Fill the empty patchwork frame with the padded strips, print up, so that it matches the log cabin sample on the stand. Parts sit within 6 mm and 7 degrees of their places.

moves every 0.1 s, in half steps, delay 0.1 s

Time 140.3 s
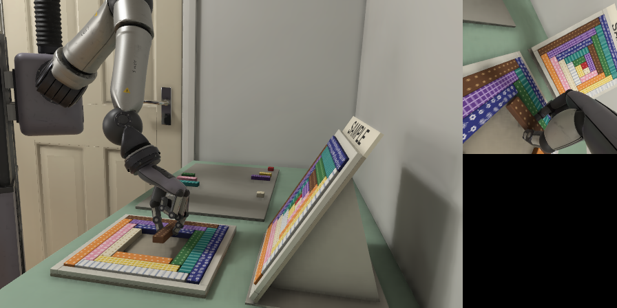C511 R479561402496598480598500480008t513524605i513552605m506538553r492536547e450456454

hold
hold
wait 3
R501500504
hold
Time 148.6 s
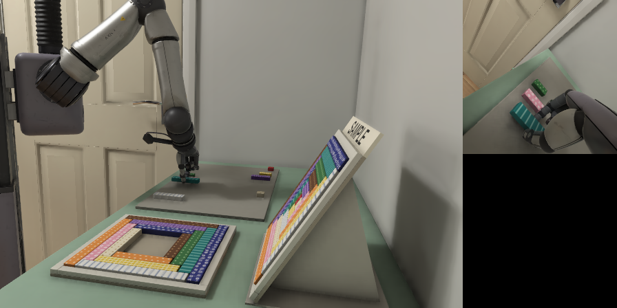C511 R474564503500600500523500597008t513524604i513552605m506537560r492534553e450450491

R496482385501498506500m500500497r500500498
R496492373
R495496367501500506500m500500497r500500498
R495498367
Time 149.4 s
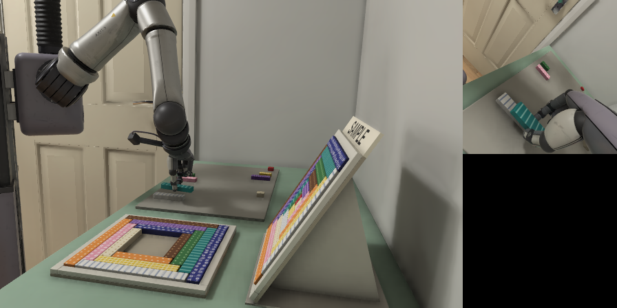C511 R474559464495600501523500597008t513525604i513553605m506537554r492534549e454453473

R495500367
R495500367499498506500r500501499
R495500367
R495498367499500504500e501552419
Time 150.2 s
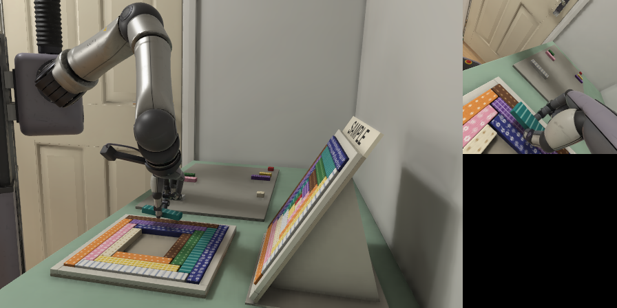C511 R472560420490599503522499598007t513525604i513553605m506537553r492535547e456469449

R496512444
R498510470
hold
hold
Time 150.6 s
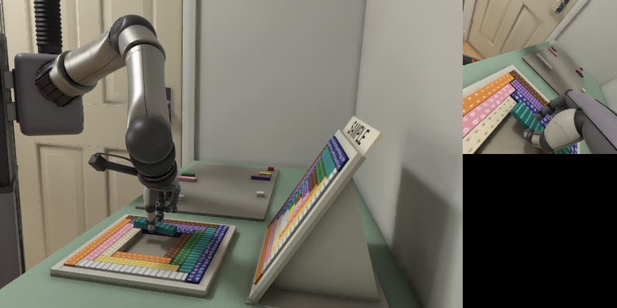C511 R472562409488599503522500598007t513525604i513553605m506537553r492535547e455476441

hold
hold
R500506502
R500512502
R504516501500498500500
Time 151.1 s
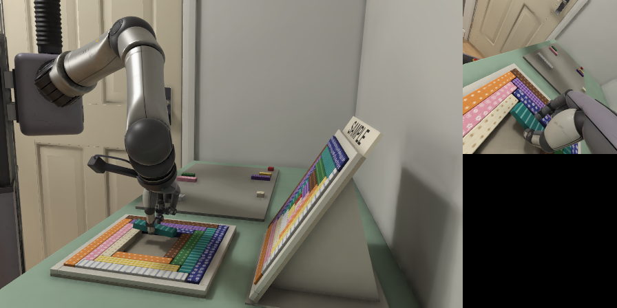C511 R472562408488599502522500598007t513525604i513553605m506537553r492535547e455477440

R506514499500498498500
R506514501499500494500
R502514502496500486500
R498514502496500482500
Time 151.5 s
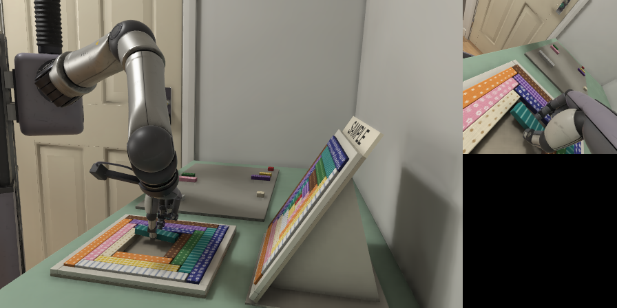C511 R473565408489599502521500598007t513525604i513553605m506537553r492535547e455479439

R498512502495500480500t500507498i501493498r500501500
R500508502500500486500t500502500i500498500r500501500
R500502500509500491500t500499500i500501500r500499500
R502496498521500493500t500498500i500502500r500499500
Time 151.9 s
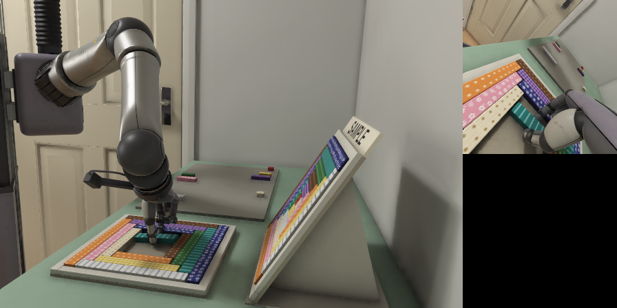C511 R473567408499600500521500598008t513524604i513553606m506537553r492536547e454477439

R499492496533500491500t500497500i500503500
R498490498537500491500t500496500i500504500
R499490504537500493500t500495500i500506500m500499504r500499504
R501492520527500494500t499496500m500499506
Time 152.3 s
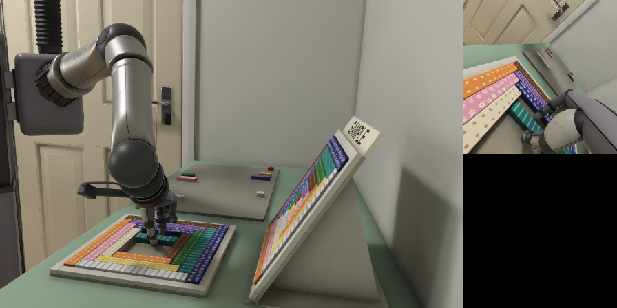C511 R473566408503599515521484597013t513521605i513556606m506537553r492535547e450482433

R504496532m499500507r500500506
R505498536m499500505r500500505
R504498532m500500503
R503500522m500500502
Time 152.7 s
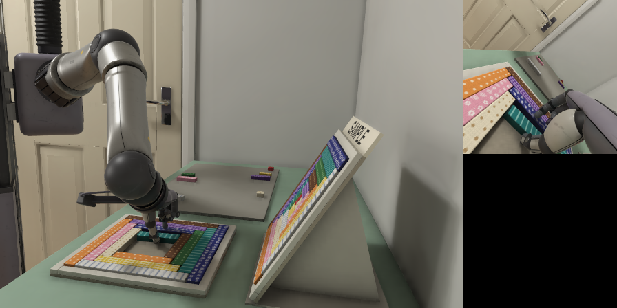C511 R474566412506596527520473594019t513517605i513561606m505536560r492534553e449484431

R502502514
hold
hold
Rt500501500
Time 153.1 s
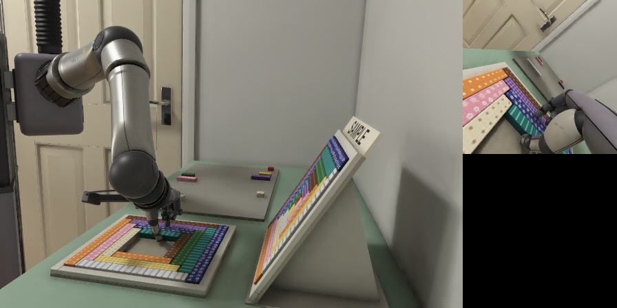C511 R475566415506596527520472594019t513517605i513561606m505536562r492534555e450482432

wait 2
R497498496
R496496488
R496488488
R497478496
R497468521496500501500e505464520
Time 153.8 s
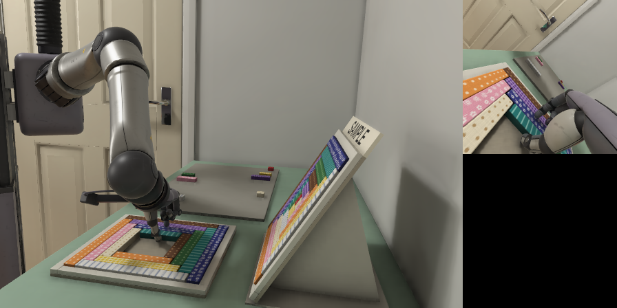C511 R474565413506596527520472594019t512517605i513561606m505536562r492534555e450483431

R495464551494500501500
R492470584488502504500
R487478609486502504500
R485488623484502504500
